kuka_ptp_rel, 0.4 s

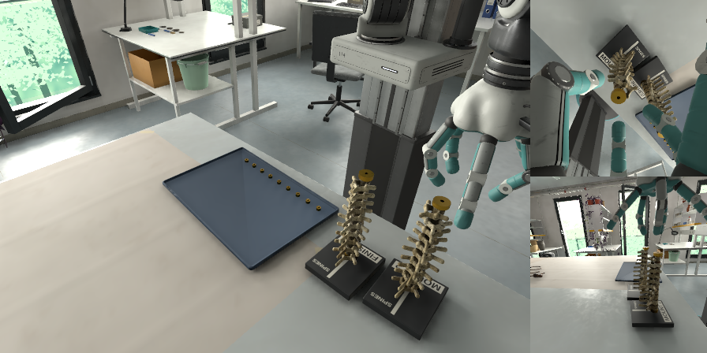R joints -51 52 53 0 75 134, 504 552 322, 0 0 -100, 13 -99 0, 60, tips 0 -38 147, 112 -36 129, 23 31 147, -22 31 147, -112 -37 129. Torso joints 887. Base. Camera 974 721 626, -45 -68 -59, -83 56 -2

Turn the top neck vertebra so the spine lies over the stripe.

PTP_REL {A1 0.60, A2 -2.35, A3 9.28, A4 -0.01, A5 -6.69, A6 10.24}
GRIP(56.5)
SET_thumb({thumb_x 0.0, thumb_y 1.4, thumb_z -0.5})
SET_middle({middle_x -2.0, middle_y -2.2, middle_z -0.5})
SET_ring({ring_x 1.2, ring_y -2.0, ring_z -0.5})
SET_little({little_x -1.0, little_y 0.5, little_z 0.0})
